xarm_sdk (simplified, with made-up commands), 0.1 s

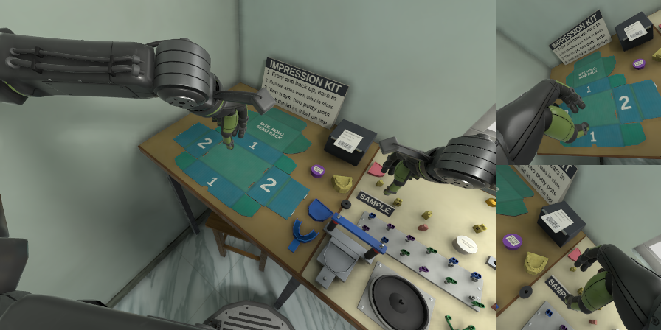R 472 -278 115, 1 4 -100, 97 -23 0, 53, tips 15 15 124, 23 83 126, 6 83 125, -10 40 66, -21 39 60. L 442 104 227, 0 0 -100, -98 18 0, 24, tips 15 -28 125, 24 -66 126, 6 -66 125, -10 -40 66, -22 -39 60. Base. Camera 98 12 561, 63 11 -77, 17 -98 0
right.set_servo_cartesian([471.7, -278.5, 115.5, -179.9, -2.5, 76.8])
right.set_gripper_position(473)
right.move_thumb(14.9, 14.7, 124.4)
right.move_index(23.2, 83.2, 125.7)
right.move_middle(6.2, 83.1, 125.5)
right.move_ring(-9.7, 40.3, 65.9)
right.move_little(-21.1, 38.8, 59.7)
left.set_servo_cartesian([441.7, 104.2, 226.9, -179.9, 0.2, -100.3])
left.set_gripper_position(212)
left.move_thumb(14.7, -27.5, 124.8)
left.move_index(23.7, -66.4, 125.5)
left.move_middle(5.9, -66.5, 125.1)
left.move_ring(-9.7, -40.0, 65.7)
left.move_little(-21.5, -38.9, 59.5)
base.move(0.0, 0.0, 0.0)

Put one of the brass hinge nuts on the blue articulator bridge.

right.set_servo_cartesian([480.2, -327.5, 110.3, -179.6, -1.9, 68.8])
right.set_gripper_position(333)
right.move_thumb(15.0, 20.2, 124.4)
right.move_index(23.2, 72.7, 125.7)
right.move_middle(6.2, 74.9, 125.5)
right.move_ring(-9.7, 40.4, 65.3)
right.move_little(-20.8, 38.8, 59.8)
left.set_servo_cartesian([441.8, 104.2, 226.7, -179.9, 0.2, -100.3])
left.set_gripper_position(214)
left.move_thumb(14.5, -27.7, 124.8)
left.move_index(23.8, -66.3, 125.5)
left.move_middle(5.9, -66.4, 125.1)
left.move_ring(-9.8, -39.9, 65.1)
left.move_little(-20.6, -38.8, 59.7)
base.move(0.0, 0.1, 0.0)
